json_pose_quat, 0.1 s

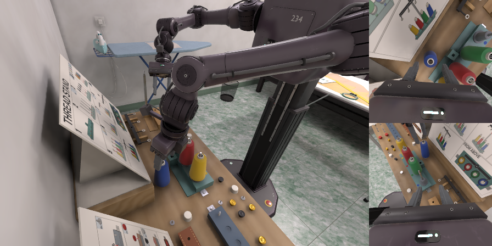R 513 -190 196, 31 59 -74, 89 -46 0, 43. L 620 92 128, 10 -18 -98, -86 -50 0, 60. Base. Camera 766 429 539, -42 -69 -60, -88 48 7
{"right": {"position": [0.513, -0.190, 0.196], "rotation": [0.186, -0.797, -0.487, -0.306], "gripper": 0.043}, "left": {"position": [0.620, 0.092, 0.128], "rotation": [0.053, 0.862, -0.496, 0.089], "gripper": 0.060}, "base": [0.000, 0.000, 0.000]}

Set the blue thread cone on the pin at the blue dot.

{"right": {"position": [0.514, -0.190, 0.196]}, "left": {"position": [0.621, 0.090, 0.120], "rotation": [0.051, 0.864, -0.492, 0.093]}}
